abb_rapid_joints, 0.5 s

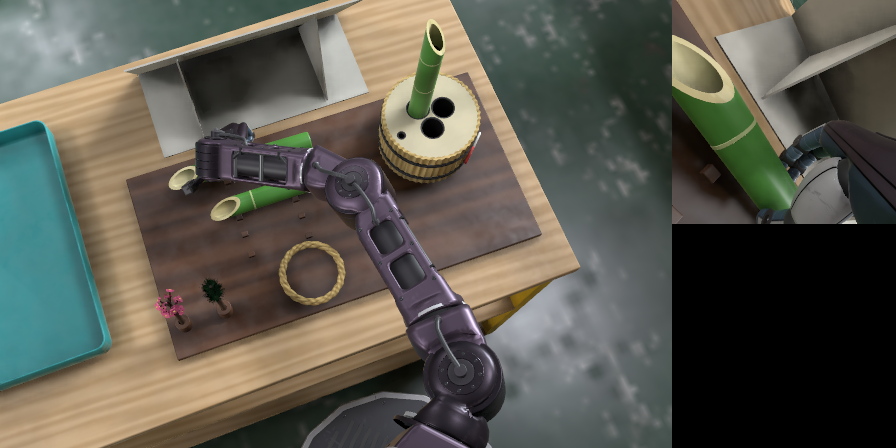R joints 74 43 -95 53 55 -70 59, 566 -418 48, -35 -14 -93, 71 -68 -17, 30, tips 13 18 104, 20 60 105, 5 60 105, -8 34 52, -17 33 47. Torso joints 628. Base. Camera 174 10 1354, 13 -28 -95, -89 -45 1
MoveAbsJ [73.6,43.1,-95.5,53.3,55.2,-70.1,58.6], vmax, fine, tool0;
g_MoveTo 29.8;
Set_thumb [12.7,17.7,104.2];
Set_index [19.6,60.2,104.9];
Set_middle [4.7,60.1,104.7];
Set_ring [-8.1,33.9,52.1];
Set_little [-17.4,32.8,47.4];
Set_torso [628.0];
Set_base [0.0,0.0,0.0];

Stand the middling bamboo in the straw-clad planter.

MoveAbsJ [77.2,64.2,-89.7,81.8,57.0,-70.8,70.3], vmax, fine, tool0;
g_MoveTo 14.7;
Set_thumb [14.6,43.8,95.7];
Set_index [18.0,45.5,101.3];
Set_middle [4.4,46.8,100.1];
Set_ring [-8.1,33.9,49.3];
Set_little [-17.1,32.8,44.1];
